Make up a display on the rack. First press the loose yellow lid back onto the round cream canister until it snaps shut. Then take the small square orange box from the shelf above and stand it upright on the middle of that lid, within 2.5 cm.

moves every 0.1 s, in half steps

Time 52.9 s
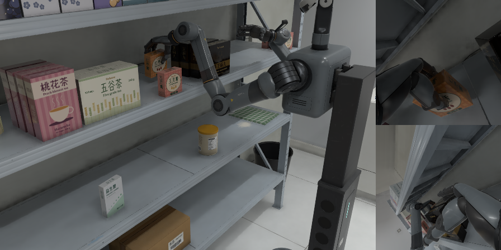C524 R575577696445506416420468550096t517487622i529606624m506607625r482607621e665653694 L463593653463590522580543458040t517491624i525436625m506432625r485426621e536634601

L600476472523492501500e513542467
L587480474527488503500e514540465
L575486477530484506500e525540475
L561492481529480508500e524540472
L556494483527478509500e518534466
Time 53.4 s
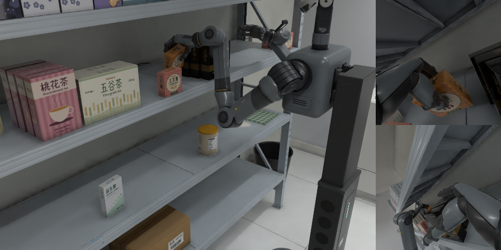C524 R575577695445506416420468550096t517487622i529606624m506607625r482607621e665653694 L484589648452580537581556483040t517491624i525436625m506432625r485426621e541645593

L556498479521474511500e519532468
L558502473516472514500e525532477
L563508469511470516500e524528479
L568510466505468516500e525524483
L574514462497468516500e527522490
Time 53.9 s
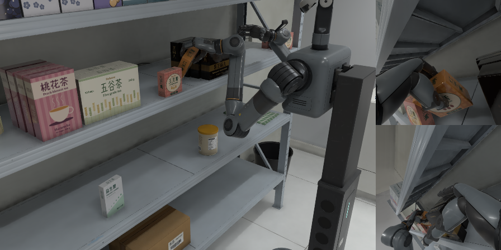C524 R575577695445506416420468550096t517487622i529606624m506607625r482607621e665653694 L500590640432567530572568510040t517491624i525436625m506432625r485426621e547653586

L579518459492468516500e521518488
L582526458489468515500e527522488
L580532455483468513500e536524487
L580544455479472512500e539526473
L577556458477476511500e552534458
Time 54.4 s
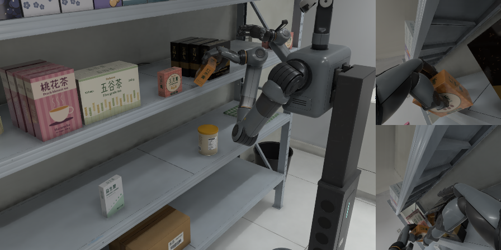C524 R575577696445506416420468550096t517487622i529606624m506607625r482607621e665653694 L521599628419559501558580518040t517491624i525436625m506432625r485426621e556660581

L565572463477482507500e565540439
L549586472478490503500t502477497i499510497m500506498r500502500e575538420
L527598484480500497500e592532402
L508604496481510494500e585520398
L491604508487518489500
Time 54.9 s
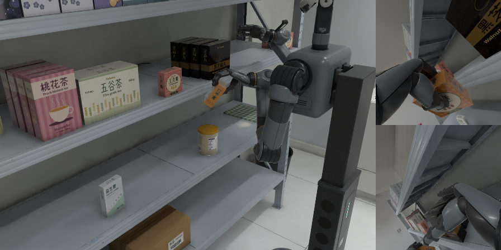C524 R575577695445506416420468550096t517487622i529606624m506607625r482607621e665653694 L529624623419558490558582504040t517491624i525436625m506432625r485426621e577668559

L480602516490522486500
L471598524492524485500
L468594532492528485500
L470590540493530483500
L471586547496530482500
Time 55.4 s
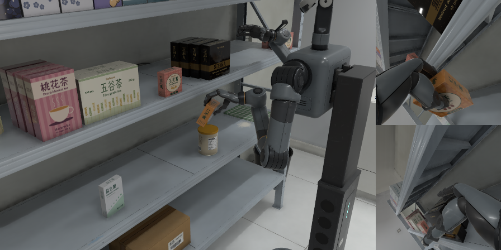C524 R575577695445506416420468550096t517487622i529606624m506607625r482607621e665654694 L521650632428569504567572483040t517491624i525436625m506432625r485426621e578665542

L475582555496530482500e473490485
L479578563495532484500
L482570572497532484500
L490564581497532484500
L500554587497530484500
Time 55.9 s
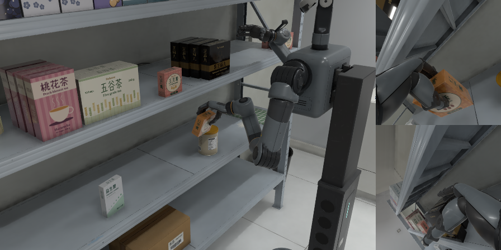C524 R575577695445506416420468550096t517487622i529606624m506607625r482607621e665653694 L517671651443580520570560461040t517491624i525436625m506432625r485426621e571664543

L509546594495528484500
L518536597496526488500e471504562
L526526599497524491500e473502567
L533518597497520491500e481502574
L535510590496518492500
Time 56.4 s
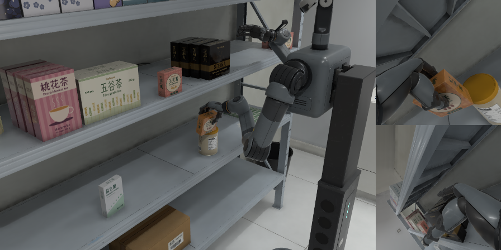C524 R575577696445506416420468550096t517487622i529606624m506607625r482607621e665653694 L522680677457586527566550444040t517491624i525436625m506432625r485426621e565665559

L536502580496514494500
L535496566497510497500
L529494552499508497500
L521496537499506497500e485492533
L511496518500504500500e480492516
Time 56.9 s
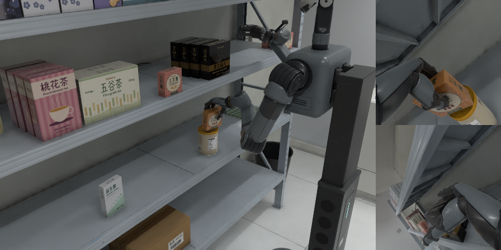C524 R576577696445506416420468550096t517487622i529606624m506607625r482607621e665653694 L530680691462588527563547438040t517491624i525436625m506432625r485426621e563664573

L503498505
hold
hold
hold
hold
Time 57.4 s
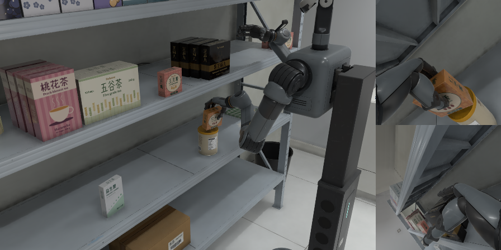C524 R575577696445506416420468550096t517487622i529606624m506607625r482607621e665654694 L530680692462588528563547438040t517491624i525436625m506432625r485426621e562664574

L493500508496500499500
L485504518493500496500
L480508527493498496500e477484532
L478512528491498495500e465478535
L479514525491500495500e473480529
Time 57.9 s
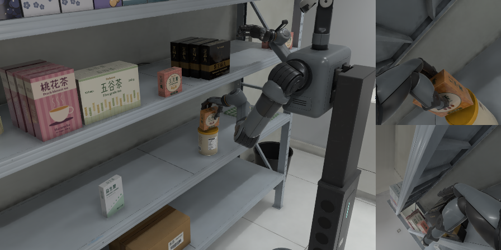C524 R575577696445506416420468550096t517487622i529606624m506607625r482607621e665654694 L526682697464591523565541436040t517491624i525436625m506432625r485426621e558661580

L484516518493500496500e488488523
L492516510
L497512503
L500506500
L500504500
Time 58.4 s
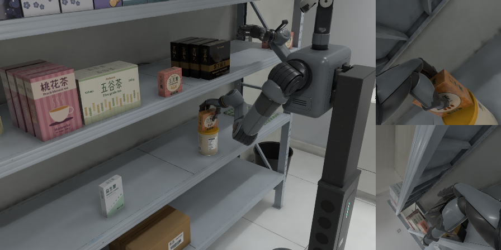C524 R575577696445506416420468550096t517487622i529606624m506607625r482607621e665653694 L523686699466592520566538435040t517490624i525436625m506432625r485426621e556659583

Lt500477497r500502500
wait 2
Lt500489499i500505498m500503499r500501500
Lt501500500i500501500m500501500r500500499
Lt500501500i500499500m500499500r500499500
Lt500501500i500499500m500498500r500498500
L500502500t500501500i500498500m500498500r500497500
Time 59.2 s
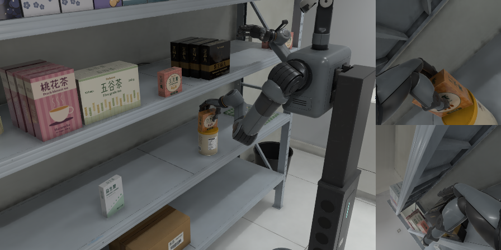C524 R575577696445506416420468550096t517487622i529606624m506607625r482607621e665654694 L523687699466592520566538435045t517492624i525434625m506430625r485425621e556659584

Lt500502500i500498500m500497500r500497500
Lt500506500i501487500m500489500r499492500
Lt500509499i502478499m500483499r499488500
Lt500513500i502475499m500482500r499489500
Lt500514499i502479500m500482500r498483500
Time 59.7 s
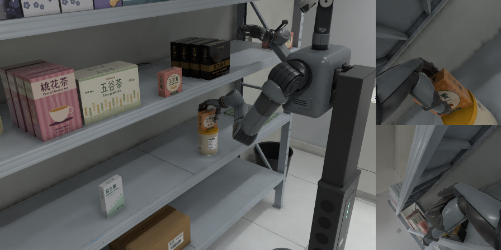C524 R575577696445506416420468550096t517487622i529606624m506607625r482607621e665653694 L523687699466592520566538435079t517505624i528409625m506411625r484411621e556659584

Lt500513497m500484500
Lt500506498r499490500
Lt500502500i500496500r500495500
Lt500498501
Lt500496502
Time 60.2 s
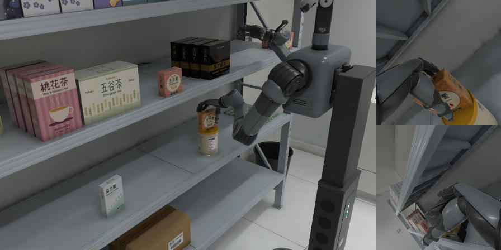C524 R575577696445506416420468550096t517487622i529606624m506607625r482607621e665653694 L523687699466592520566538435096t517512622i529397625m506397625r482397621e556659584

hold
hold
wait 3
L500492500
L499478502501500503500
L506470500504500508500
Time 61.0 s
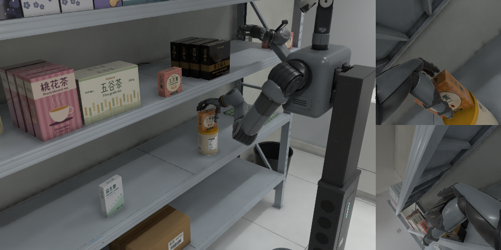C524 R575577696445506416420468550096t517487622i529606624m506607625r482607621e665653694 L523685699466592520566538435096t517509623i529397625m506397625r482397621e556659584

L516470495508498515500
L530476485510498520500
L544482470511496523500
L550482451510494520500e514516458
L555480430505494510500e516516446
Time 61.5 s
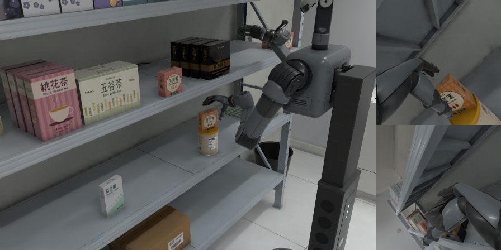C524 R575577696445506416420468550096t517487622i529606624m506607625r482607621e665654694 L532678694450582526559555441096t517509623i529397625m506397625r482397621e559662577

L550478420500494500500e520516439
L541476415495492490500e524514443
L531476420492492485500
L525476430491494482500
L518480445491496484500
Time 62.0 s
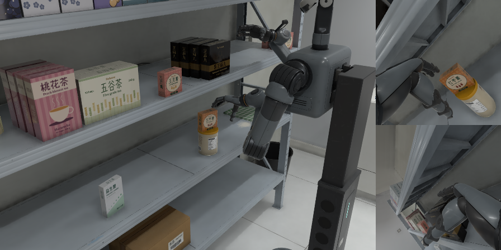C524 R575577695445506416420468550096t517487622i529606624m506607625r482607621e665653694 L543672673455587521567548443096t517509623i529397625m506397625r482397621e565665563

L511486460492496487500
L507492473
L502496488497498497500
hold
hold
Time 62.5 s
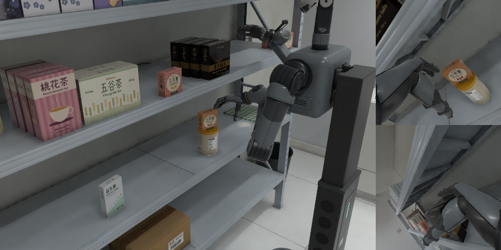C524 R575577695445506416420468550096t517487622i529606624m506607625r482607621e665653694 L545670667461590517571541442096t517509623i529397625m506397625r482397621e568666560

hold
hold
hold
hold
hold
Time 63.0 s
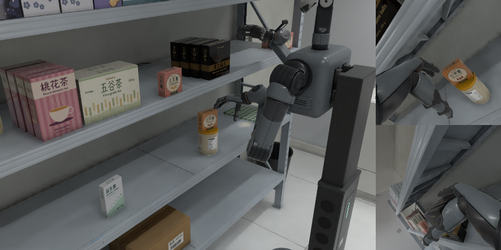C524 R575577696445506416420468550096t517487622i529606624m506607625r482607621e665653694 L545670667461590517571541442096t517509623i529397625m506397625r482397621e568666560

hold
hold
hold
hold
hold
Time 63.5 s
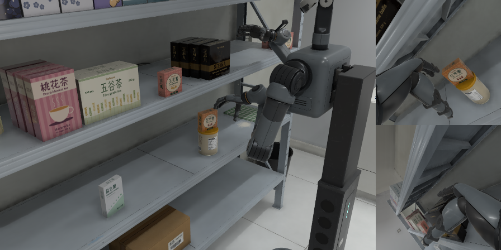C524 R575577696445506416420468550096t517487622i529606624m506607625r482607621e665653694 L545670667461590517571541442096t517509623i529397625m506397625r482397621e568666560

done
